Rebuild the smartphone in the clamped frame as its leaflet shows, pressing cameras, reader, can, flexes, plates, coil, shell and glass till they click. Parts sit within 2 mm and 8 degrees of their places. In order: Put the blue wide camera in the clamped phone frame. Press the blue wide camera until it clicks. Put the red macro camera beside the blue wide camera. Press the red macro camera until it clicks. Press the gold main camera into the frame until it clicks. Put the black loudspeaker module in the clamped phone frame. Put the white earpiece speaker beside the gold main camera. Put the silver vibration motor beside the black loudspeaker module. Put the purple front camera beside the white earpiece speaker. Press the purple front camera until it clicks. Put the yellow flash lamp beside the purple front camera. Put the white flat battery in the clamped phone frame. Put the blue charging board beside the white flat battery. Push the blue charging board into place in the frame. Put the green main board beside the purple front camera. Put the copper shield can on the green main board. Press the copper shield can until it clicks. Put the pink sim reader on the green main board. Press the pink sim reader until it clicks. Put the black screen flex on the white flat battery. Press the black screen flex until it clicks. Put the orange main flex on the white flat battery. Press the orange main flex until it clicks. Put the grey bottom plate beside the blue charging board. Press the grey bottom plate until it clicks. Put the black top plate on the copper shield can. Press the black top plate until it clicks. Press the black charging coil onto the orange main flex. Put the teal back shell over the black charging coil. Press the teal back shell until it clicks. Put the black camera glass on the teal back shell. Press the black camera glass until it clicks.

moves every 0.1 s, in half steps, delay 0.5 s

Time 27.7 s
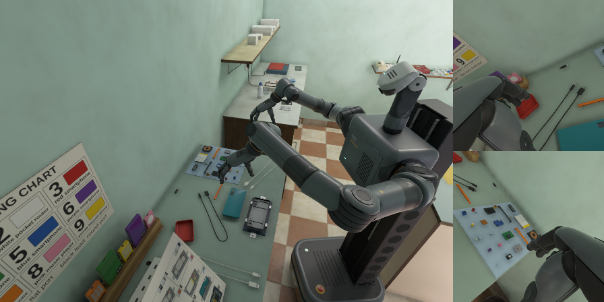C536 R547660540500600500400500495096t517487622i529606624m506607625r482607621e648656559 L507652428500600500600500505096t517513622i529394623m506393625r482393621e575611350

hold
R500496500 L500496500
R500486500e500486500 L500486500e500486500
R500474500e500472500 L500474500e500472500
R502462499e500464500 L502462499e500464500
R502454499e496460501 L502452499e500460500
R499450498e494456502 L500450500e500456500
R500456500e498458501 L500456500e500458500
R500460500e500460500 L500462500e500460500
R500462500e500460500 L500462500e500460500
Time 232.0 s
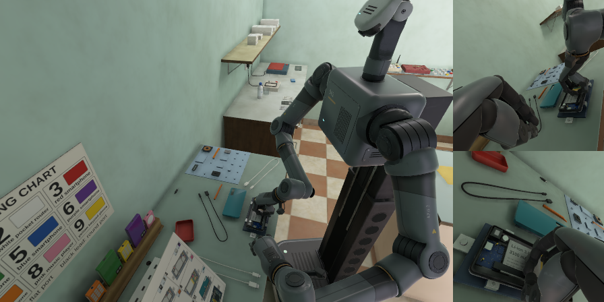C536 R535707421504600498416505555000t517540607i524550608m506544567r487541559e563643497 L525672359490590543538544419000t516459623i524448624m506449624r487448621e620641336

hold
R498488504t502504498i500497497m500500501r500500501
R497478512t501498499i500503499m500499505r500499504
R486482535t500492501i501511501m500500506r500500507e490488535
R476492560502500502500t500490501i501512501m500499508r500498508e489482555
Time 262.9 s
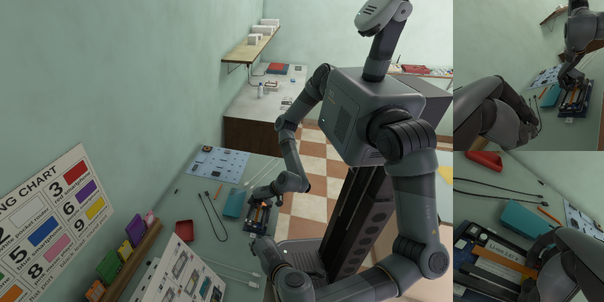C536 R533707430502600499413502549007t517530608i525562609m506544575r487540567e570645506 L525671358490590543538544419000t516459623i524448625m506449624r487448621e620641336

hold
R502500500
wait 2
R498500500
R496500500 Li500503499
R496494500
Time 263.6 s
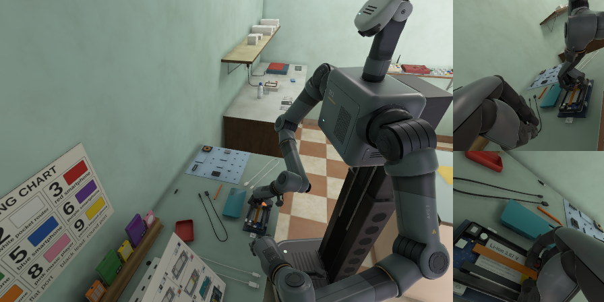C536 R533707430502600499413502549007t517530608i525563609m506544575r487540567e570645506 L525671358490590543538544419000t516459623i524448625m506449624r487448621e620641336

R496488500i500499500
R498490500
hold
hold
hold
R498500494502502502500t500504500i500495500
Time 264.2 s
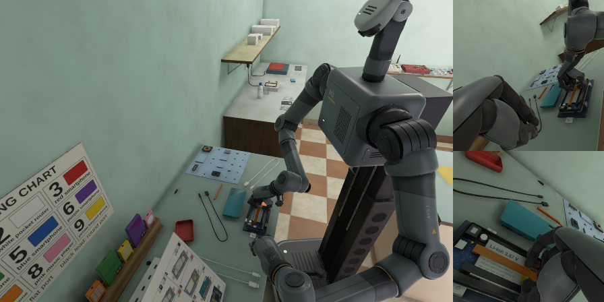C536 R532706430502600499413502549007t517530608i525563609m506544575r487540567e570645506 L525671358490590543538544419000t516459623i524448625m506449624r487448621e620641336

R493502486502506502500e491500479
R488502477500508502500t500504500i500494500
R486502471502508502500t500503500i500494500
R490502475502506502500t500503500i500494500
R493502482500504502500t500503500i500495499
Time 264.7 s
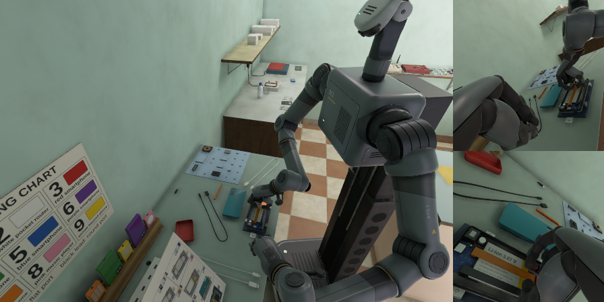C536 R532705430502600499413502549006t517530608i525562609m506544575r487540567e570645507 L525671358490590543538544419000t516459623i524448625m506449624r487448621e620641336

R495504492500502502500t500504500
R500506498t500504500
R500508500t500505500
R500512500t500500499
R500516502t501502498i500497498m500500498r500500499
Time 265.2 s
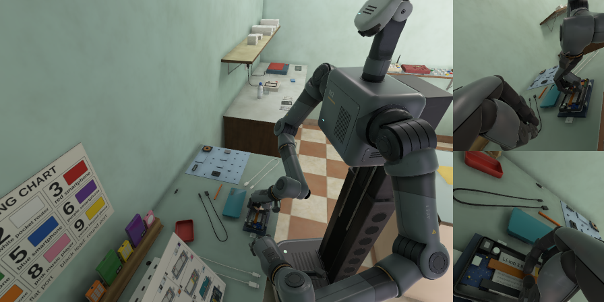C536 R529706424500600501416500554000t518536608i524552609m506544575r487540567e568646498 L525672358490590543538544419000t516459623i524448625m506449624r487448621e620641336

R500520504t501504498i499495497m500500497r500500497
R500520502t501505499i499494498m500500497
R500514502t501505499m500500497r500500497
R500504504m500500497r500500497
R500494504m500500497r500500497
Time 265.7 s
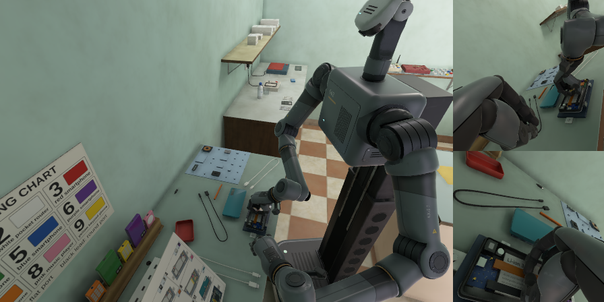C536 R529707423499600501416499555000t517539606i524551608m506544575r487540567e568646496 L526671358489590543538544419000t516459623i524448625m506449624r487448621e620641336

R500486502m500500497r500500497
R502482500t502506498m500500497r500500497 Li500502499
Rm500500497
R500496502m500500497r500501498
Rm500500497r500501498
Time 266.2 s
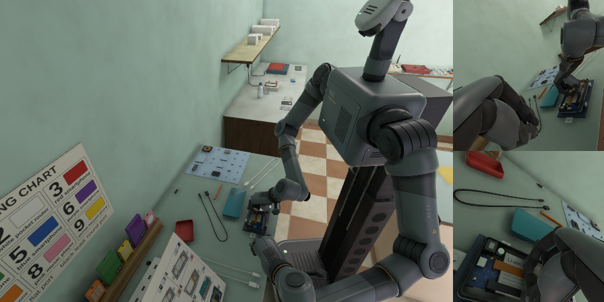C536 R529707423499600501416499555000t517539606i524549608m506544570r487540562e568646496 L525672358489590543538544419000t516459623i524448625m506449624r487448621e620641336

Rm500501498
R500498500r500501499
R500490502t501502498i500500498m500500502r500500502
R499480510t501495500i501508500m500499507r500499505e491494513
R490482535t500490502i501513501m500500508r500497507
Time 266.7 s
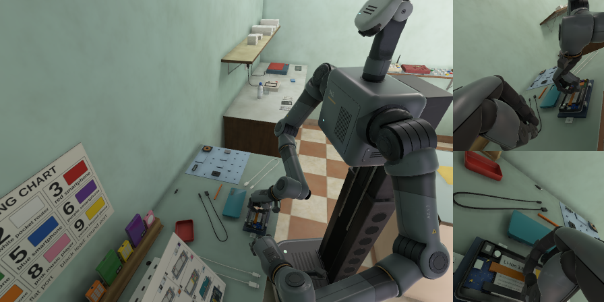C536 R529704423500600501416499555000t517540607i524549608m506544565r487541558e568646497 L525671358489590543538544419000t516459623i524448625m506449624r487448621e620641336

R482490559t500490501i501512501m500500506r500499507
R477498582m500500505
R476500596500498500500t500498500i500502500e506474586
R474500600e506466590
R472502600500498500500e512462585
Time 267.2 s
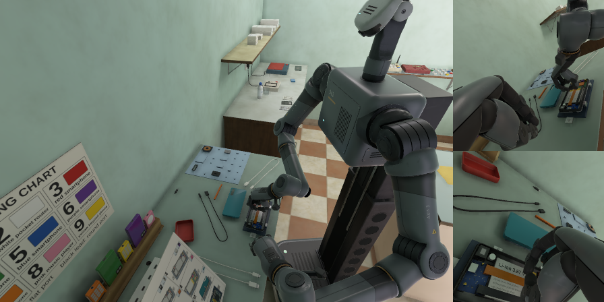C536 R529702425500600501416499555000t517537607i525554608m506544568r487541561e568646498 L525671358489590543538544419000t516459623i524448625m506449624r487448621e620641336

R472502600e517458581
R473502602500498500500e519452577
R473502602500498500500e519450573
R473502602500498500500e520448567
R473500602500498500500e522444561
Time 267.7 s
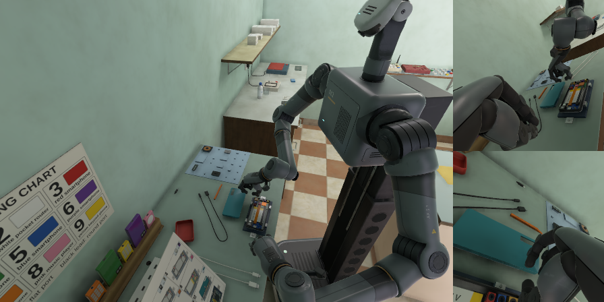C536 R521701452500600501416499553007t517530608i525563609m506544575r487540566e570638523 L525671359490590543538544419000t516459623i524448625m506449624r487448621e620641336

R472500600e521442553
R472500600500498500500e521444547
R475502602e521446541 Lt501496500i500503499
R473502602e518446535
R473502602500498500500
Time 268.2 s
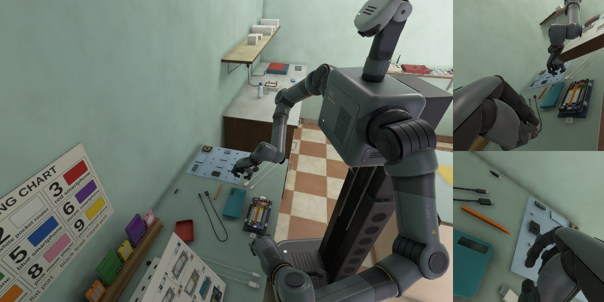C536 R514701478500600500415500552007t517530608i525563609m506544575r487540566e574627540 L525671359490590543538544419000t516459623i524448625m506449624r487448621e620641336

R472500600 Lt500497499
R472502602500498500500 Lt500498499i500502499
R472500600
R474502598e507466512 Li500503499
R475504586500498502500e500476506
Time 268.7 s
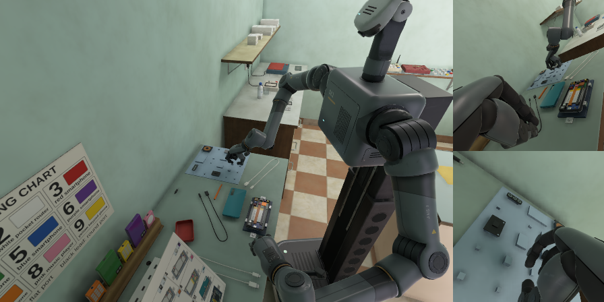C536 R506702509500600500414500550007t517530608i525563609m506544575r487540566e581608554 L525671358489590543538544419000t516459624i524448625m506449625r487448621e620641336

R480506569 Lt501497499
R489512545
R495516520
R498512506502500500500
hold
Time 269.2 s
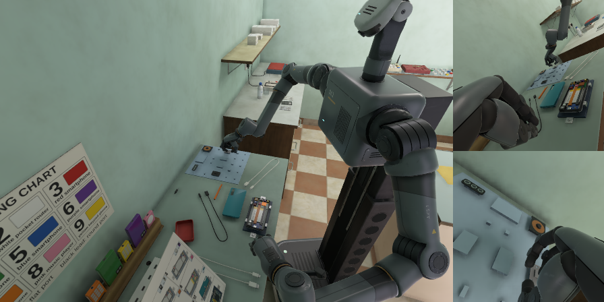C536 R499702534500600500413500549007t517530608i525563609m506544575r487540566e583600557 L525671358489590543538544419000t516459623i524448625m506449625r487448621e620641336

hold
hold
R500506500
R500514500
R500516500
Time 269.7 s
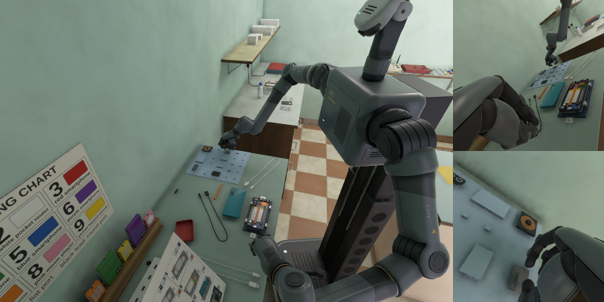C536 R497705542500600501412499548007t517530608i525563609m506544575r487540566e583600557 L525671358490590543538544419000t516459623i524448625m506449625r487448621e620641336

R500514502
R500510500
hold
hold
Rt500504500i500497500
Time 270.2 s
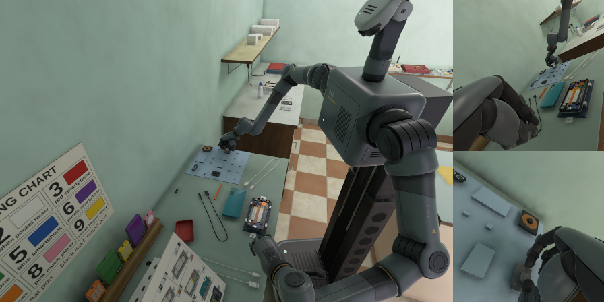C536 R497707542500600501413499548007t517530608i525563609m506544575r487540566e583601557 L525671358490590543538544419000t516459623i524448625m506449625r487448621e620641336

Rt500506500i499495500 Li500502499
hold
Ri499495500
Rt500499499i500499499 Lt500498499
Rt501501498i500497498m500500498r500500499
R500498500t501502498m500500497r500500497
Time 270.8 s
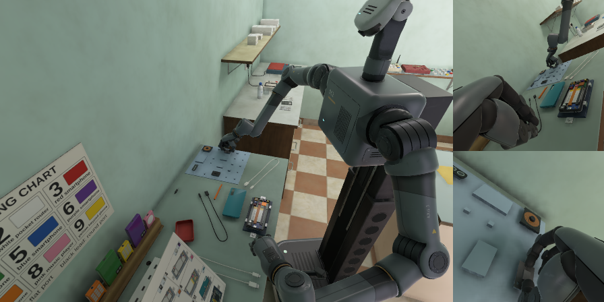C536 R497709542500600501412499548006t517531608i525562609m506544575r487540566e583603556 L525671358490590543538544419000t516459623i524448625m506449624r487448621e620641336

R500488500t501504499i500496499m500500497
R502476494t501505498i500496498m500500497r500500497
R506472472i500495498m500500497r500500497
R512474445t501506498i500494497m500500497r500500497 Li500503499
R519482421m500500497r500500497 Lt501497499
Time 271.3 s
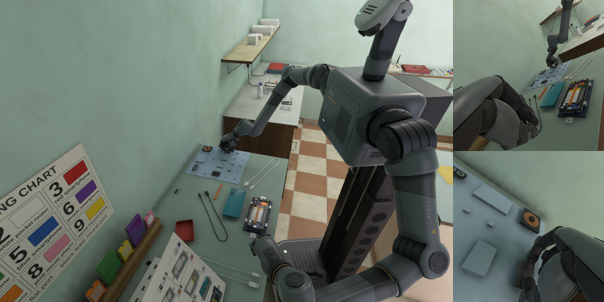C536 R497708542500600501413499548001t517533607i525558609m506544574r487540566e583603556 L525671358490590543538544419000t516459623i524448625m506449624r487448621e620641336

R522492404m500500497r500500497e490518493
R523498396t501507497m500500497e483528487
R523500394e483538481
R523500396m500500497r500501499e482546477
R523500394e482550473
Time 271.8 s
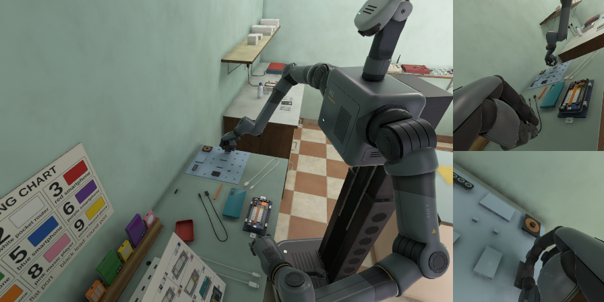C536 R499702534499600501413499549001t517534608i525558609m506544569r487540561e583601557 L525671359490590543538544419000t516459623i524448625m506449624r487448621e620641336

R523498394e480552467
R523496394m500501499r500501499e477554461
R525500396e477556455
R523500394e475556448
R523498396e474554442
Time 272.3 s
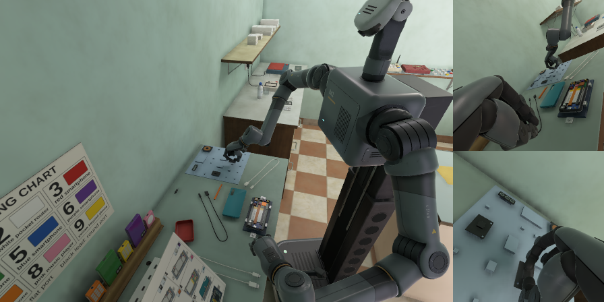C536 R505702505500600501413499549001t517534608i525558609m506544564r487541558e579612552 L525672359490590543538544419000t516459623i524448625m506449624r487448621e620641336

R523498396e476552435
R523500396e475550429
R523500396e477546423
R525500396e481542419
R523498394e482538415
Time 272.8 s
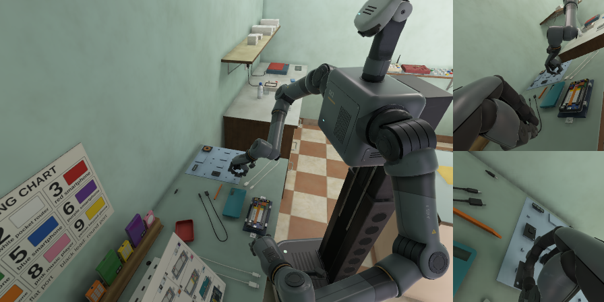C536 R511702479500600501413499549001t517534608i525558609m506545563r487542557e574624542 L525671358490590543538543419000t516459623i524448625m506449624r487448621e620641336

R525498394e484532411
R523498396e486526409
R524498398e490520406
R524498400e496514406
R522500410e498508414
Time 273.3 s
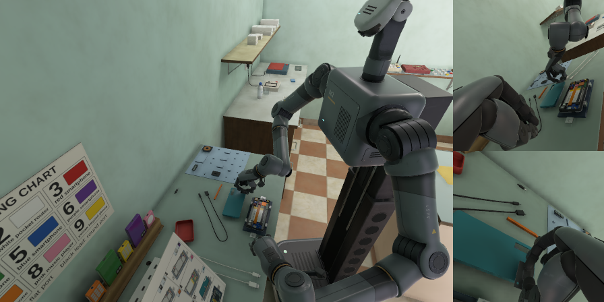C536 R518702450500600501413499549001t517534608i525558609m506545563r487542557e567637522 L525671358490590543538543419000t516459623i524448625m506449624r487448621e620641336

R517504427e501504428
R511512453e503502452
R505516478
R502512494
hold
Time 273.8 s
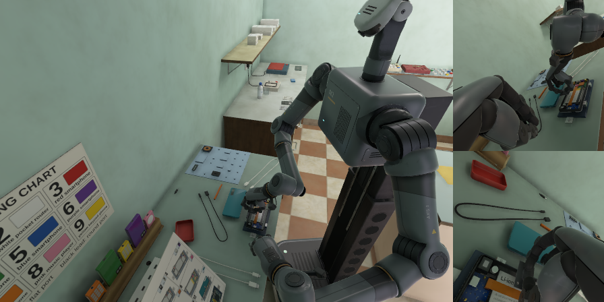C536 R525701418500600501413499549001t517534608i525558609m506545563r487542557e564644491 L525671358490590543538543419000t516459623i524448625m506449624r487448621e620641336

hold
hold
R500504500500502498500
R500508500500502496500
R500506500500502496500
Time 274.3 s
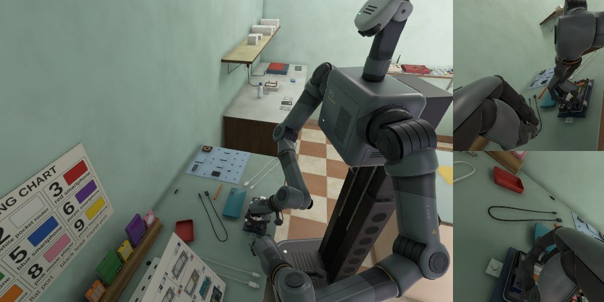C536 R527704409500600501413499549001t517534608i525558609m506545563r487542557e565645484 L525671358490590543538544419000t516459623i524448625m506449624r487448621e620641336

R500502500
R500502500
hold
R500502500
R500502500 Lt500498499
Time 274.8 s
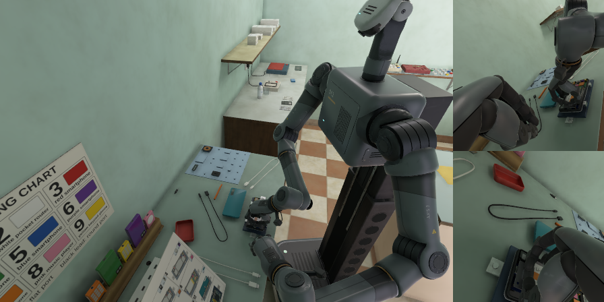C536 R527705409501600501413501549001t517534608i525558609m506545563r487542557e565645484 L525671358490590543538544419000t516459623i524448625m506449624r487448621e620641336

hold
hold
Rt501503499i500497499 Li500502500
Rt500499500i500499500
Ri500501500
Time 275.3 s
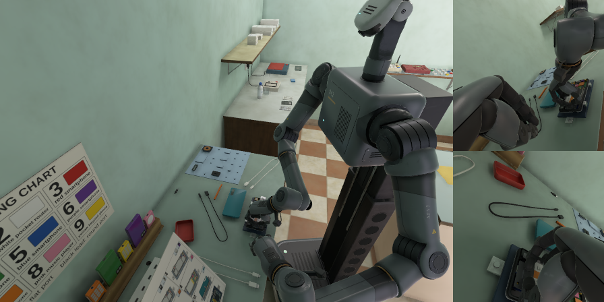C536 R527706409502600501413502550001t517534608i525558609m506545563r487542557e565645484 L525671358490590543538544419000t516459623i524448625m506449624r487448621e620641336

Rt500498500i500502500 Li500502499
Rt500498500i500503500 Lt501497500
Li500502499
Rm500499505r500499504
Rm500498507r500499505
R500496500m500499508r500499505
R500490500m500500506r500499506
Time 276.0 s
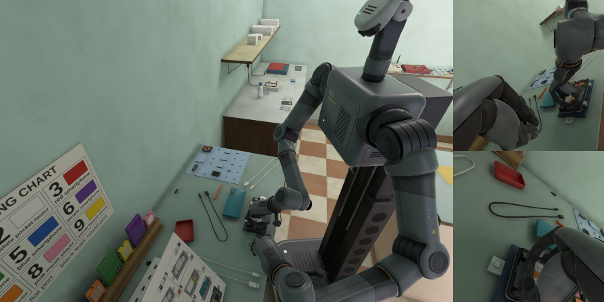C536 R527706409502600501413502550003t517533608i525559609m506545563r487542557e565645484 L525671358490590543538544419000t516460623i524448625m506450624r487448621e620641336

R500488500t500501500m500501505
Rr500500503
hold
Rr500500501
hold
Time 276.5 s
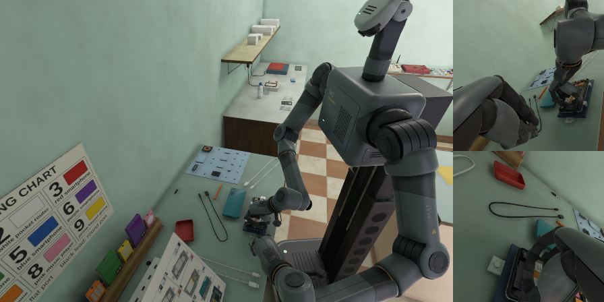C536 R527705409502600501413502550004t517531608i525561609m506543571r487541562e565645484 L525671358490590543538544419000t516459623i524448625m506450624r487448621e620641336

R500500502500498502500t500505500i499495500
R500502502500496504500
R500504502500496504500i499495500
R500504500t500503500i499495500
R500510500t500503500i499495500
R500518500t500503500
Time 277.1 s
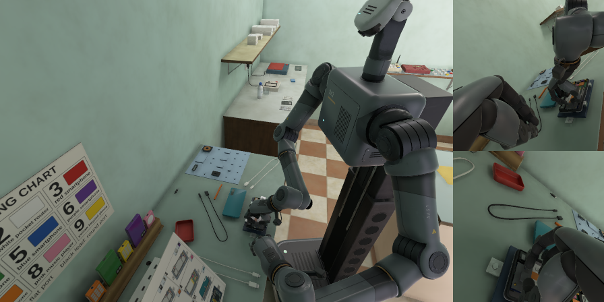C536 R527704409502600501413501549002t517533608i525559609m506544575r487540567e565645484 L525671358490590543538544419000t516459623i524448625m506450624r487448621e620641336

R500526502t500504500
R502536502
R502538502
hold
R500526504
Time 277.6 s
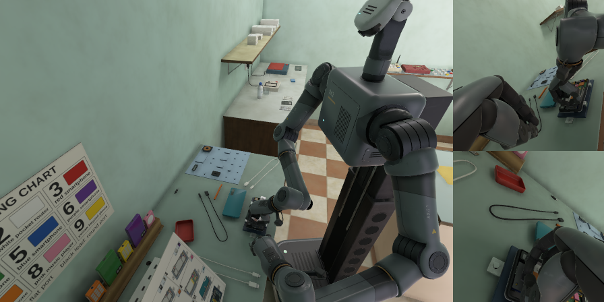C536 R527705409499600501412499548000t517539607i524552609m506544575r487540567e565645485 L525671358489590543538544419000t516459623i524448625m506450624r487448621e620641336

R500506504
R500490504t501497501i500501501e492498505
R500484502t501501500i500498499m500500499r500500499
R502484502t501504498i499495497m500500497r500500497
Rt501507498i499493497
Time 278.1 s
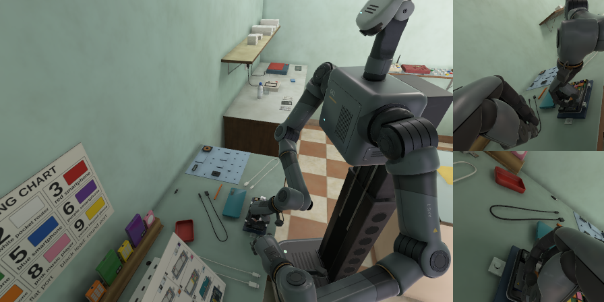C536 R527706409498600499412499548000t517540606i524552608m506544575r487540567e566645484 L526671359489590543538544418000t516459623i524448625m506450624r487448621e620641336

Rt501506497m500500497r500500497
Rm500500497r500500497
Rm500500497r500500497
R498494500t502504498i500497498r500500499
R498484504t501498499i500503499m500500502r500500502
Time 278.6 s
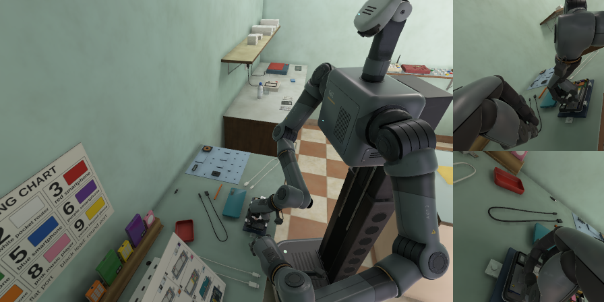C536 R527703409500600501412500548000t517541607i524550608m506544572r487540564e565645485 L525671358489590543538544419000t516459623i524448625m506450624r487448621e620641336

R491480519t500491501i501511500m500500505r500500505
R478486539t500489502i501512501m500500505r500500505
R466496562t500492501m500500504
R457500579m500500502e489486571
R454502587e489482577
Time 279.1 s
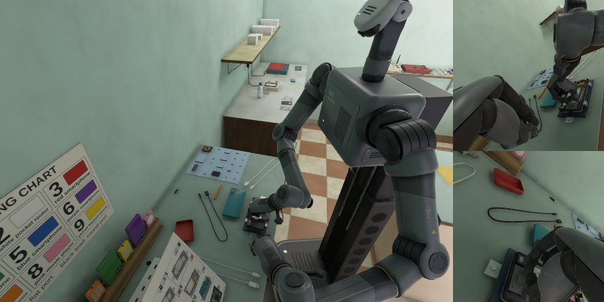C536 R527702409500600501412500548000t517541607i524550608m506544569r487540561e565645485 L525671358490590543538544419000t516459623i524448625m506450624r487448621e620641336

R452504589e495480574
R452504589e499478572
R452502589e500476568
R452504589e504474566
R452504589e504472562
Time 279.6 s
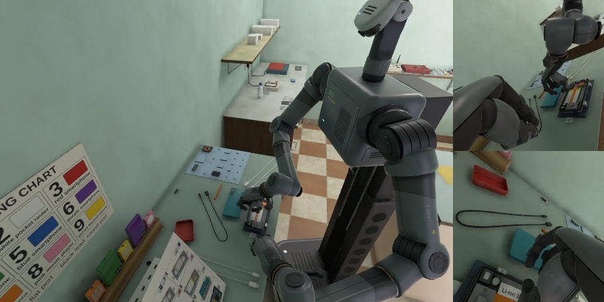C536 R517700427500600501412500548007t517530608i525563609m506544575r487540567e562642502 L525671358490590543538544419000t516459623i524448625m506450624r487448621e620641336

R452504589e506470558
R452504589e507468554
R450502589e507468548
R452504591e507468544
R452504589e507468540
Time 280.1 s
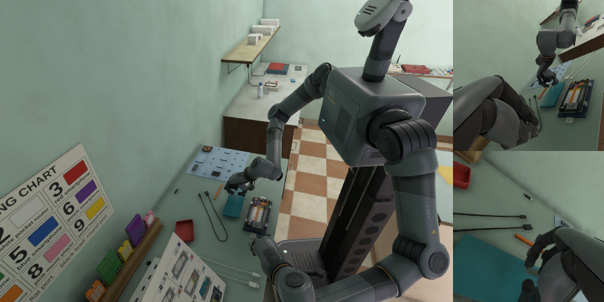C536 R505701449500600501412500548007t517530608i525563609m506544575r487540567e562637517 L525671358490590543538544419000t516459623i524448625m506450624r487448621e620641336

R452502589e506470534
R455504581e504474528
R464506568500502500500
R473510550
R486516527
